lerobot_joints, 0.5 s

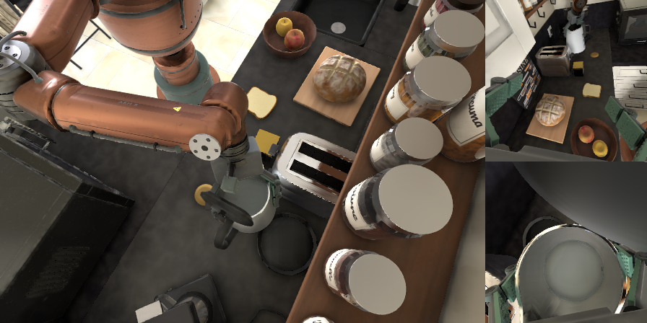R joints 70 96 -68 82 -106 76 67, 565 -679 233, 25 -46 -85, -87 -49 1, 119. L joints 63 39 -3 106 102 -91 140, 578 58 472, 8 -88 -48, -90 14 -41, 138. Torso joints 452. Camera 608 -751 838, -13 28 -95, 96 26 -6
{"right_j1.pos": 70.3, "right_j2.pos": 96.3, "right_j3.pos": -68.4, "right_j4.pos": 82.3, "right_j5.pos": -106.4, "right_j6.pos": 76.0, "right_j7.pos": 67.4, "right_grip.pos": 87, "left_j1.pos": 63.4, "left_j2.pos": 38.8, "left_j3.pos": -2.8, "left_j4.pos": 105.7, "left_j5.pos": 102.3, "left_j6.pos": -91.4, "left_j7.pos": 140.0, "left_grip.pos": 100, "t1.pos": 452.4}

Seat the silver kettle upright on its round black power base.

{"right_j1.pos": 73.0, "right_j2.pos": 75.1, "right_j3.pos": -67.2, "right_j4.pos": 43.4, "right_j5.pos": -108.2, "right_j6.pos": 69.3, "right_j7.pos": 47.6, "right_grip.pos": 76, "left_j1.pos": 63.2, "left_j2.pos": 38.9, "left_j3.pos": -2.6, "left_j4.pos": 105.8, "left_j5.pos": 102.5, "left_j6.pos": -91.5, "left_j7.pos": 140.0, "left_grip.pos": 100, "t1.pos": 452.6}
